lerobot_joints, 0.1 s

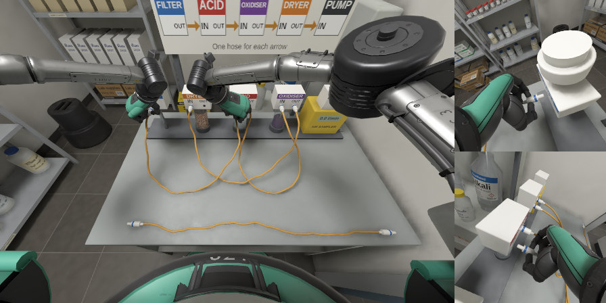R joints 101 0 -113 67 -104 99 -19, 564 -34 147, 29 1 -96, 0 -100 0, 3, tips 18 34 106, 18 58 108, 6 46 63, -10 43 56, -22 42 51. L joints 109 41 -121 93 -113 88 -25, 565 283 149, 32 -3 -95, 6 -100 5, 3, tips 17 -34 106, 18 -58 108, 7 -45 62, -10 -44 55, -22 -42 51. Torso joints 289. Base. Head 0 49. Camera 112 0 535, 60 0 -80, 0 -100 0
{"right_j1.pos": 100.5, "right_j2.pos": 0.4, "right_j3.pos": -113.4, "right_j4.pos": 67.1, "right_j5.pos": -103.8, "right_j6.pos": 99.0, "right_j7.pos": -18.9, "right_grip.pos": 3, "right_thumb_x.pos": 18.5, "right_thumb_y.pos": 33.7, "right_thumb_z.pos": 106.1, "right_index_x.pos": 18.3, "right_index_y.pos": 58.0, "right_index_z.pos": 107.9, "right_middle_x.pos": 6.4, "right_middle_y.pos": 45.6, "right_middle_z.pos": 62.8, "right_ring_x.pos": -10.0, "right_ring_y.pos": 43.1, "right_ring_z.pos": 55.9, "right_little_x.pos": -21.6, "right_little_y.pos": 41.7, "right_little_z.pos": 50.9, "left_j1.pos": 108.6, "left_j2.pos": 40.7, "left_j3.pos": -120.9, "left_j4.pos": 93.4, "left_j5.pos": -113.1, "left_j6.pos": 87.9, "left_j7.pos": -25.1, "left_grip.pos": 3, "left_thumb_x.pos": 17.2, "left_thumb_y.pos": -33.8, "left_thumb_z.pos": 106.2, "left_index_x.pos": 18.3, "left_index_y.pos": -58.0, "left_index_z.pos": 107.9, "left_middle_x.pos": 6.5, "left_middle_y.pos": -45.5, "left_middle_z.pos": 62.5, "left_ring_x.pos": -10.0, "left_ring_y.pos": -43.6, "left_ring_z.pos": 55.3, "left_little_x.pos": -21.9, "left_little_y.pos": -42.1, "left_little_z.pos": 50.7, "t1.pos": 288.9, "forward.pos": 0.0, "left.pos": 0.0, "turn_left.pos": 0.0, "pan.pos": 0.1, "tilt.pos": 48.7}

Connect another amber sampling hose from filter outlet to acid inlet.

{"right_j1.pos": 100.2, "right_j2.pos": -0.5, "right_j3.pos": -113.5, "right_j4.pos": 64.6, "right_j5.pos": -103.9, "right_j6.pos": 98.7, "right_j7.pos": -20.3, "right_grip.pos": 0, "right_thumb_x.pos": 19.1, "right_thumb_y.pos": 41.0, "right_thumb_z.pos": 102.8, "right_index_x.pos": 19.4, "right_index_y.pos": 50.3, "right_index_z.pos": 103.6, "right_middle_x.pos": 6.5, "right_middle_y.pos": 45.5, "right_middle_z.pos": 62.9, "right_ring_x.pos": -10.3, "right_ring_y.pos": 42.9, "right_ring_z.pos": 55.2, "right_little_x.pos": -20.9, "right_little_y.pos": 41.5, "right_little_z.pos": 51.1, "left_j1.pos": 108.1, "left_j2.pos": 39.7, "left_j3.pos": -120.6, "left_j4.pos": 91.5, "left_j5.pos": -112.8, "left_j6.pos": 87.6, "left_j7.pos": -25.9, "left_grip.pos": 0, "left_thumb_x.pos": 18.5, "left_thumb_y.pos": -41.3, "left_thumb_z.pos": 102.8, "left_index_x.pos": 19.5, "left_index_y.pos": -50.5, "left_index_z.pos": 104.0, "left_middle_x.pos": 6.5, "left_middle_y.pos": -45.5, "left_middle_z.pos": 62.4, "left_ring_x.pos": -10.1, "left_ring_y.pos": -43.9, "left_ring_z.pos": 54.9, "left_little_x.pos": -21.3, "left_little_y.pos": -41.8, "left_little_z.pos": 51.2, "t1.pos": 288.9, "forward.pos": 0.2, "left.pos": 0.0, "turn_left.pos": 0.0, "pan.pos": 0.0, "tilt.pos": 48.7}
